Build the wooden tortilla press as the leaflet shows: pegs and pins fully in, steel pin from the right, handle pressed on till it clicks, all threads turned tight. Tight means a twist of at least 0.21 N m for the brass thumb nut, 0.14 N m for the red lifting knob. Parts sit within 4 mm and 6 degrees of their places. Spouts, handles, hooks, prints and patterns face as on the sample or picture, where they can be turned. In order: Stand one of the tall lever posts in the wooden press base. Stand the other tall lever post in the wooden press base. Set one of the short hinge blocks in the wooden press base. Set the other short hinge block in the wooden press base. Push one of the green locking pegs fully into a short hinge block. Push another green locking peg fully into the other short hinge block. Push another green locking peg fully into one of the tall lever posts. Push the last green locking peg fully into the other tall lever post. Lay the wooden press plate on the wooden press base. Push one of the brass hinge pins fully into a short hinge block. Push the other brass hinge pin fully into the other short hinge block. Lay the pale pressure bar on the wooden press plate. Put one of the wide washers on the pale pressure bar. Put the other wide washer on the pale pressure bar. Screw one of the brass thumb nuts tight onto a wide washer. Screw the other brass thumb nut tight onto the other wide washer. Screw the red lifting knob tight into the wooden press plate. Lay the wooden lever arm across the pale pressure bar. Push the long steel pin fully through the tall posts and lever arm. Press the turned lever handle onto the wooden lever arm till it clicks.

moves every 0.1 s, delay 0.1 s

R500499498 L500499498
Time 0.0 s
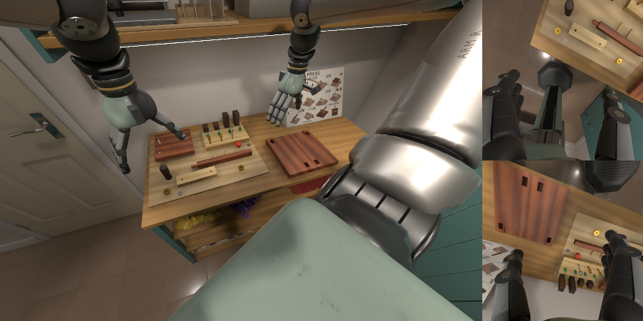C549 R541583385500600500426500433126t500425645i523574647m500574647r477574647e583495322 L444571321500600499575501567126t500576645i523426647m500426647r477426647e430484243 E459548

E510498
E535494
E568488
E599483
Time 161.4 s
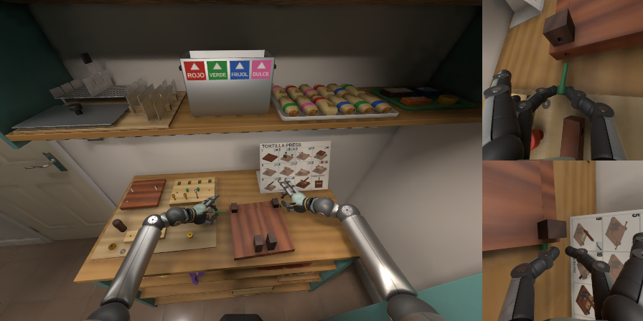C542 R555678375452564560490428569008t500486645i523602629m500512646r477602629e598629256 L466689362557566548514549414009t500512644i523415642m500486646r477421645e420637252 E500541

R493506498501501500500 L507502498496495496500
R495503498 L506502498496495496500
L505502498497496497500
hold
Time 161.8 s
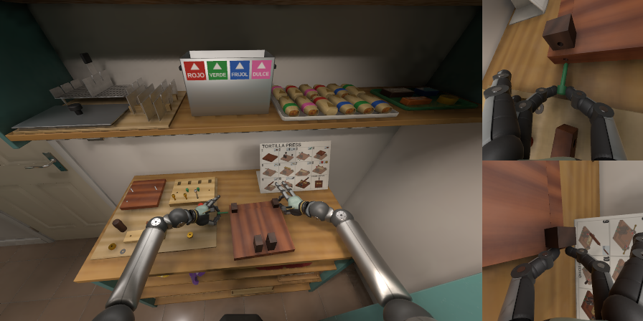C542 R552682374453564561490428568007t500487645i523602629m500512646r477602629e596630255 L469691361558566548523543413009t500512644i523415642m500486646r477422645e423638252 E500541

L501500499500499499500
hold
hold
L500499500
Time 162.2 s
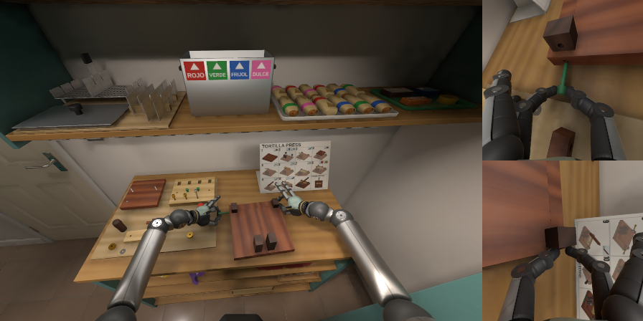C542 R552682374453564561490428568007t500487645i523602629m500512646r477602629e596630255 L469691361558565548526542413009t500512644i523415642m500486646r477422645e424638251 E500541

L501499500499501500500
L502499501
L502499501
Rt500499500 L503499501
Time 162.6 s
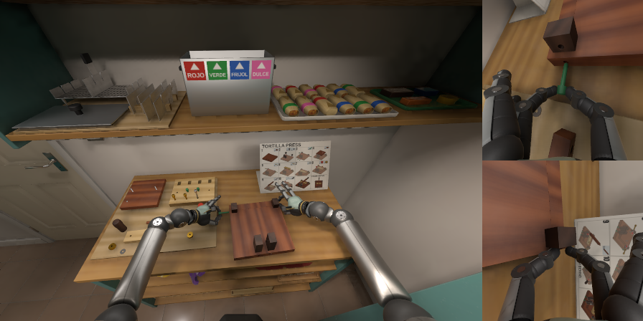C542 R552682374453564561490428568007t500487645i523602629m500512646r477602629e596630255 L470691362558566548525541412009t500512644i523415642m500486646r477422645e424638252 E500541

L503500500
L503500500
L503499500
L504499499
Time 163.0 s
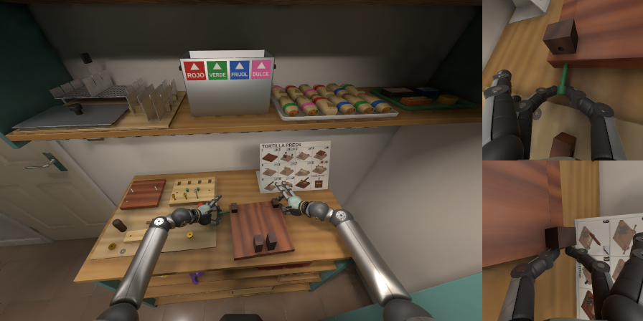C542 R552682374453564561490428568007t500487645i523602629m500512646r477602629e596630255 L471691362558566548525541412009t500512644i523415642m500486646r477422645e425638253 E500541

L505499499
Rt500499501 L506499499
hold
hold
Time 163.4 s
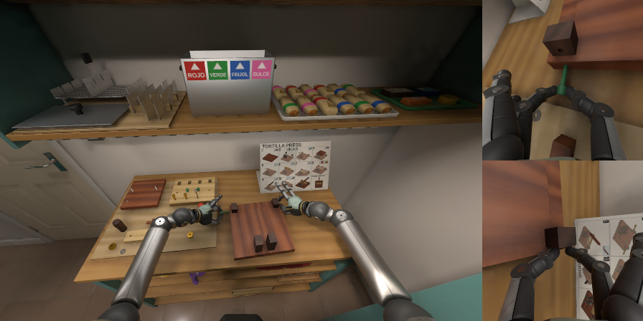C542 R552682374453564561490428568007t500486645i523602629m500512646r477602629e596630255 L472691362558566548525541412009t500512644i523415642m500486646r477422645e425638253 E500541

R500499499 L500499499
hold
Rt500498500
hold
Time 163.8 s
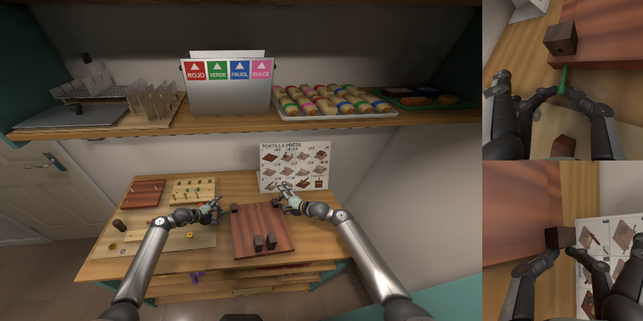C542 R552682374453564561490428568008t500486645i523602629m500512646r477602629e596630255 L472691362559566547525541412009t500512644i523415642m500486646r477422645e425638253 E500541

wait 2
Lt500486494m500526487
Lt500499499m500503499
Lt500501500m500500501
Lm500499500
Rt500500501 Lt500500499
Lt500501500m500500499
Lt500505500i500499499m500497499r500498499
Lt500505500m500497499
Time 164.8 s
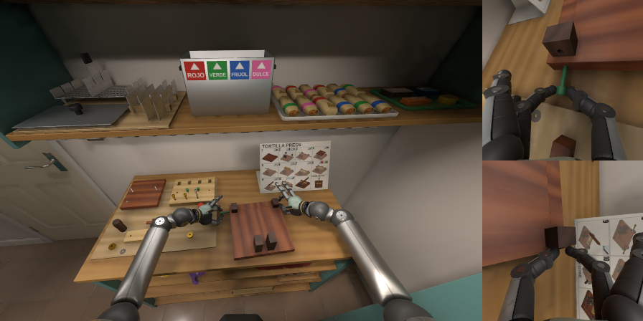C542 R552682374453564561490428568008t500486645i523602629m500512646r477602629e596630255 L472691362559566547525541412014t500514644i523415642m500483647r477422645e425638253 E500541

hold
Rt500499500 Li500492495m500499500r500490495
Lt500502500i500488492r500487493
Li500488492m500501501r500483490
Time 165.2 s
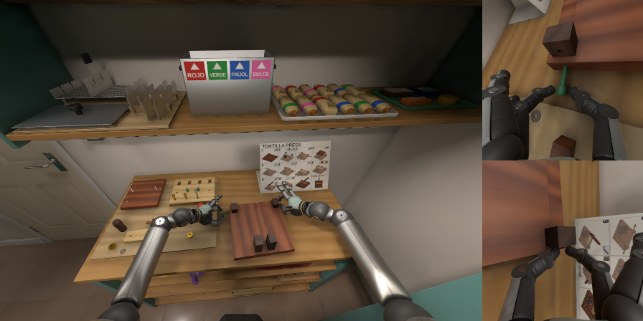C542 R552682374453564561490428568007t500486645i523602629m500512646r477602629e596630255 L472691362559566547525541412021t500519644i523413641m500480646r477419643e425638253 E500541

Lt500501501i500492493r500486490
Li500495495r500490492
L498499498
L495499498i500494495
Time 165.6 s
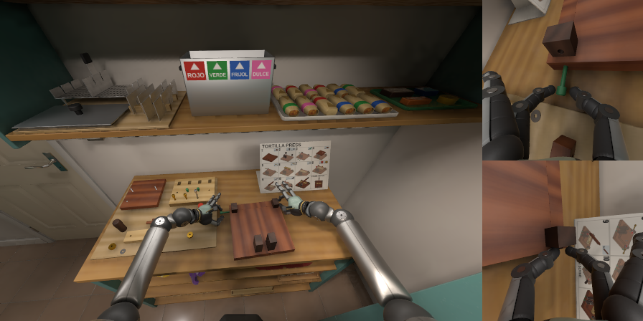C542 R552682374453564561490428568007t500486645i523602629m500512646r477602629e596630255 L472691362559566547525541412022t500520645i523403634m500481647r477402633e425638253 E500541

Rt500499500 L491499498
L487499498
L486498499
L489496503
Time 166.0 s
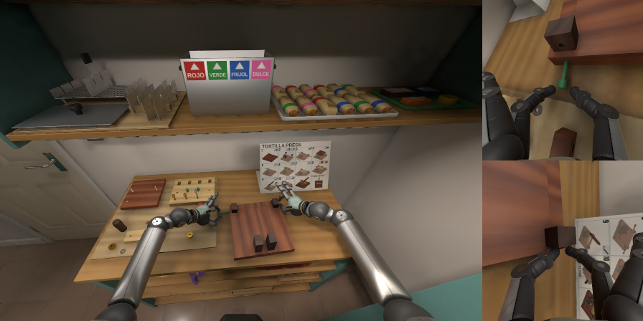C542 R552682374453564561490428568008t500486645i523602629m500512646r477602629e596630255 L468691362559566547525541412022t500520645i523398630m500481647r477402633e423637252 E500541

L492494507
L496492510
L498493509
hold
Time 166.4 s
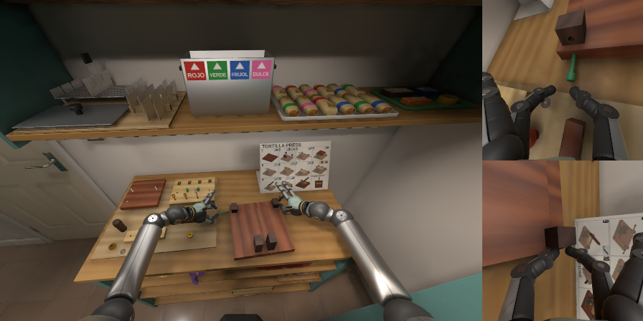C542 R552682374453564561490428568008t500486645i523602629m500512646r477602629e596630255 L465689364559566547525541412022t500520645i523398629m500481647r477402633e422636255 E500541

L500498500
hold
hold
L501499500
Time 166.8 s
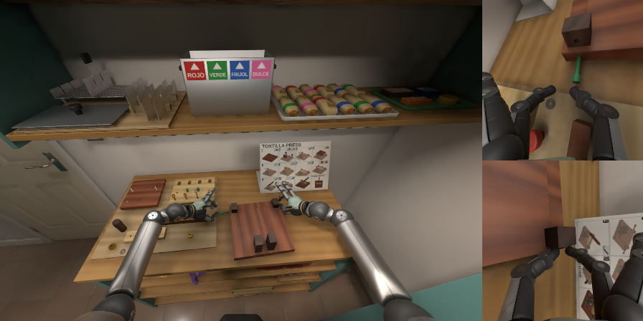C542 R552682374453564561490428568008t500486645i523602629m500512646r477602629e596630255 L465688366559566547525541412022t500520645i523398629m500481647r477402633e421636257 E500541

Rt500501500 L502499501
Rt500501500 L504499501
Rt500500501 L505499500
Rt500499500 L506498500
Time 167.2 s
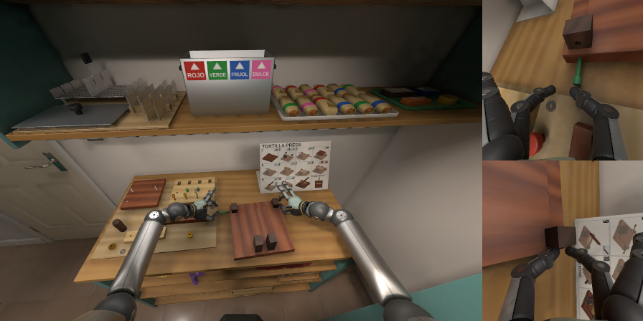C542 R552682374453564561490428568007t500487645i523602629m500512646r477602629e596630255 L466688366559566547525541412022t500520645i523398629m500481647r477402633e422636257 E500541

L507498500
L509498500t500502500
L510499499
L511499499
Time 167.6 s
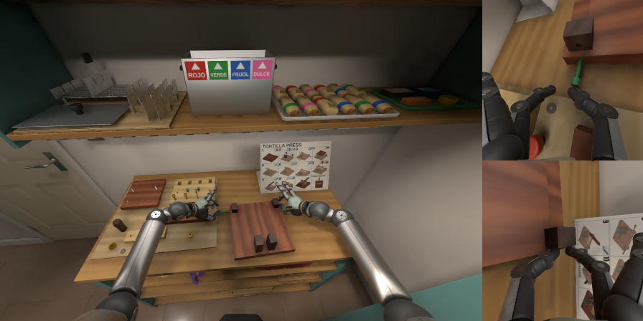C542 R552682374454564561490428568008t500486645i523602629m500512646r477602629e597630255 L468688367558566547525541412018t500517644i523398629m500481647r477402633e423636258 E500541

L512499499t500506502
L512498500t500508503
L512498500t500509503
Rt500501500 L513499499t500509503
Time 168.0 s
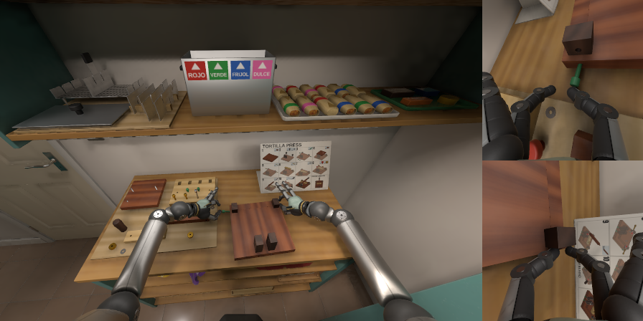C542 R553682374454564561490428568008t500486645i523602629m500512646r477602629e597630255 L470687367558566547525541412018t500517643i523398629m500481647r477402633e424636258 E500541

L513499499t500509503
L513499499t500510503
L514499499
L515499499t500510503
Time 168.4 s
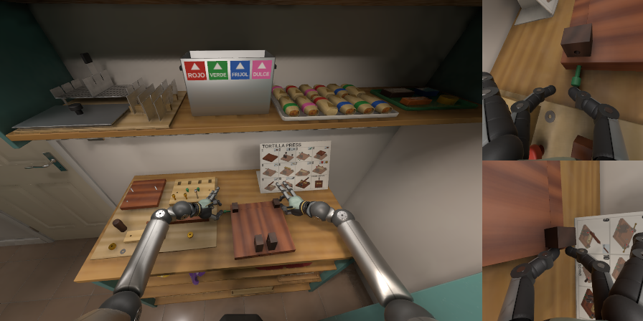C542 R553682374454564561490428568007t500486645i523602629m500512646r477602629e597630255 L472687368558566547524541412021t500519644i523398629m500481647r477402633e425636258 E500541

L513498500
L512498500
Rt500500501 L512499499
L512499499
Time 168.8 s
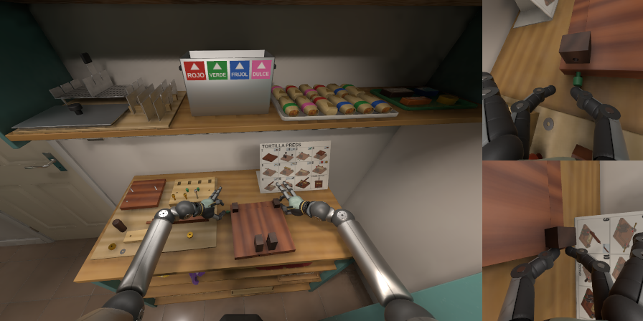C542 R553682374454564561490428568007t500487645i523602629m500512646r477602629e597630255 L474687368558566547524541412023t500522645i523398629m500481647r477402633e426636259 E500541

L512498499
L513498499
Rt500499500 L513499499t500506502
L512499499
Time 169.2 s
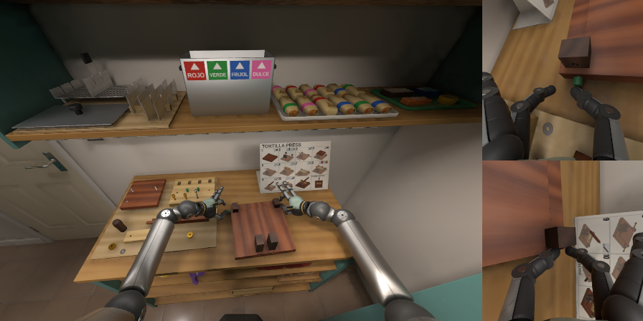C542 R553682374454565561490428568007t500487645i523602629m500512646r477602629e597630255 L476687368558566547524541412023t500522645i523398629m500481647r477402633e427636259 E500541

hold
hold
R497499499 L505497498t500506503
R501498499 L501495498t500507502m500498499
R507491500 L494487498500499499500t500508502m500497500
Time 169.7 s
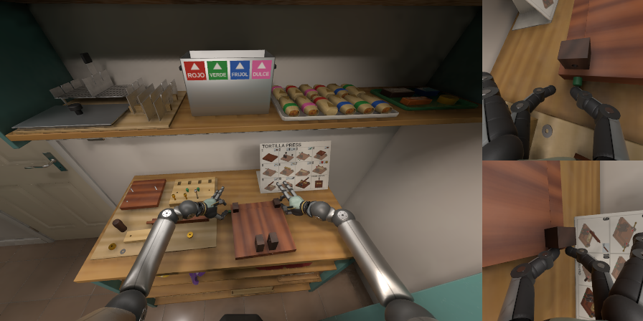C542 R554682374454564561489428568007t500486645i523602629m500512646r477602629e597630255 L477687368558566547524541412023t500522645i523398629m500481647r477402633e428636259 E500541

R511482501501500500500t500497500m500502500 L488478498500497499500
R506468503506501496500t500494500m500506500 L482467497498491500500t500500499
R493459506512502491500t500492500m500509500 L481460496495485500500t500496498
R474461509514501483500t500493500m500508500 L479456496494479499500t500495498
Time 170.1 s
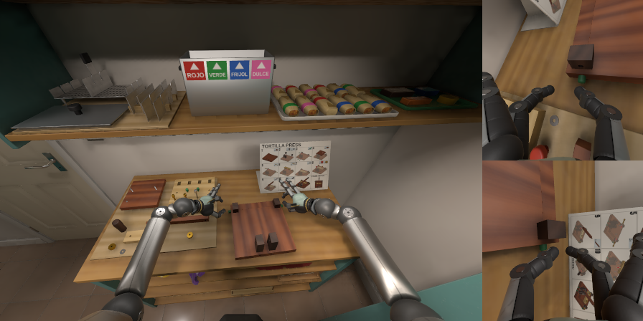C542 R556675375455563563488426566012t500484645i523602629m500514646r477602629e599629254 L472679367555567550530540413032t500528647i523398629m500479647r477402633e426637256 E500541

R457470510514499476500 L477458496493474498500
R445479510512494470500 L471466496494472498500
R441486509509489466500 L464475495495471498500
R441490508506486465500 L458485494496471497500
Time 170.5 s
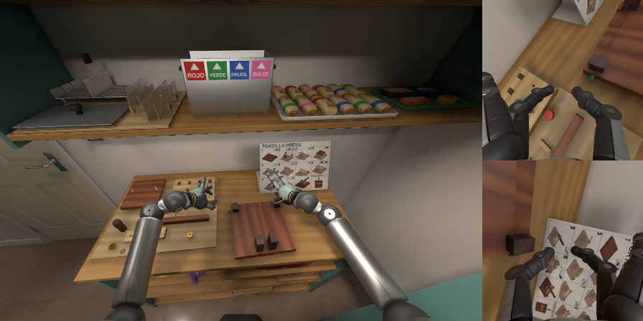C542 R541662380473561575461422549026t500478645i523602629m500521646r477602629e594631256 L462661367537571560560531426028t500524645i523398629m500479647r477402633e429639252 E500541

R443494506501487465500 L454491493498471497500
R443497504494490469500 L452493493500471496500
R442498503488493473500 L451493492501471496500
R442499502484494476500 L452494493503472496500
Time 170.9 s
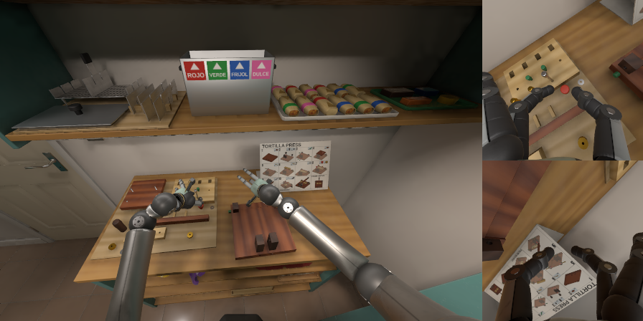C542 R516659383492569572421452537026t500477645i523602629m500521646r477602629e584626276 L442657364513572568587525458028t500524645i523398629m500479647r477402633e430640242 E500541

R446499502482495479500 L456494494504474496500
R459498501486495484500 L466495495503480497500
R474497500493495489500 L479496496503487498500
R491498500 L492497497502493500500
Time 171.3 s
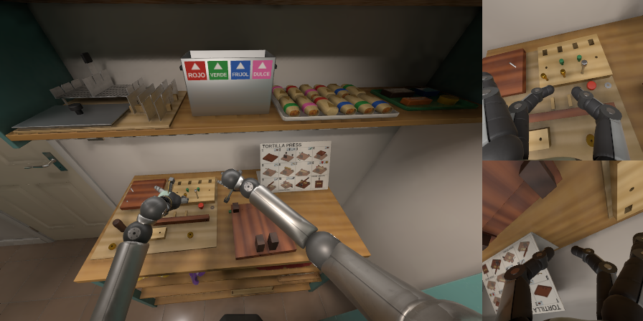C542 R495659383511583555408488537026t500477645i523602629m500521646r477602629e556619292 L424655361492569571598519493028t500524645i523397629m500479647r477402633e421639234 E500541

R500498499 L500497498
R502499498500500500500
R501499499
hold
